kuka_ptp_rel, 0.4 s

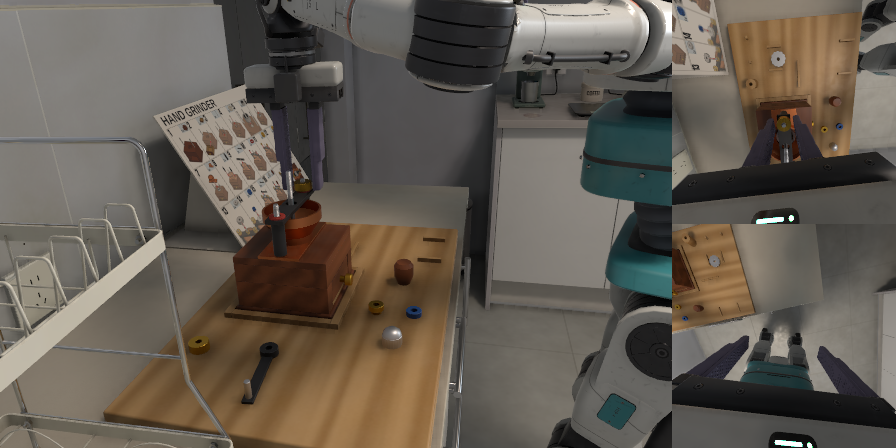R joints 127 13 -84 99 -51 97 -89, 305 7 347, 0 0 -100, 0 -100 0, 128. L joints 99 71 -88 93 94 -100 138, 447 431 182, 0 0 -100, -91 -42 0, 34. Torso joints 393. Base. Camera -36 998 415, 56 -74 -38, -81 -58 -5

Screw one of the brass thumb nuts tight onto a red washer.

L: PTP_REL {A1 -0.49, A2 0.01, A3 0.58, A4 0.00, A5 -0.20, A6 -0.13, A7 12.59}
L: GRIP(0.0)
